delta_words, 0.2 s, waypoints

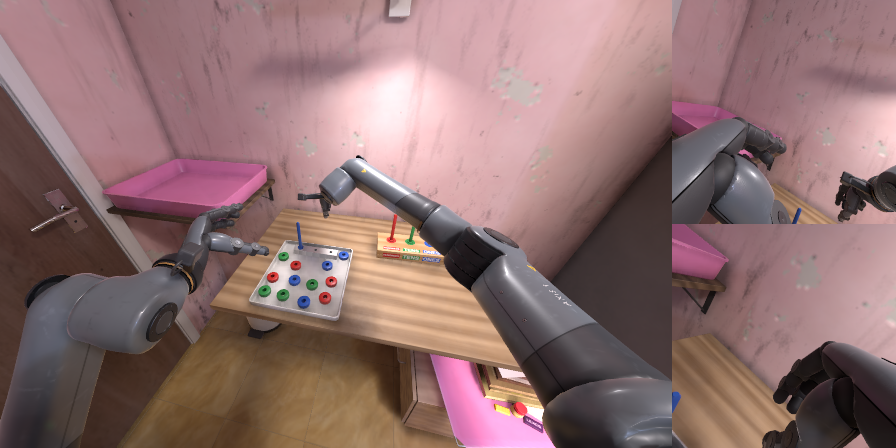R -35 409 665, -8 96 26, -3 -26 96, 28, tips 17 25 124, 26 69 125, 6 69 124, -13 40 67. L -178 271 362, 59 42 69, 63 30 -72, 96, tips 17 13 122, 29 -106 124, 6 -107 125, -18 -107 121. Camera 604, 0 58 82, 100 0 0

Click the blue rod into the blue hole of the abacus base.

R left 50 down 8 near 9 ccw 4 open 1t500500500i500501500m500500500r500500500 L right 0 tipaway 0
